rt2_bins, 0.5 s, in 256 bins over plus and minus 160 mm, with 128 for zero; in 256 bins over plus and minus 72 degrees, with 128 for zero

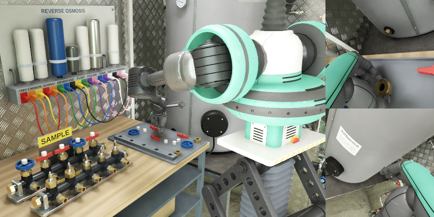R 264 -355 486, -1 0 -100, 88 -48 -1, 96, tips 15 -12 123, 21 106 124, 4 106 125, -13 107 122, -28 104 102. L 582 -32 19, 0 0 -100, -81 59 0, 15, tips 15 -25 124, 15 -66 125, 7 -44 71, -10 -40 63, -21 -40 56. Base. Camera -505 753 597, 77 -56 -32, -58 -81 1

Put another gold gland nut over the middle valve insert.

0 128 128 128 128 128 128 0 128 128 128 128 128 128 128 128 128 128 128 128 128 128 128 104 184 166 128 128 158 254 128 128 128 128 129 128 128 128 124 128 128 125 128 127 125 128 128 128
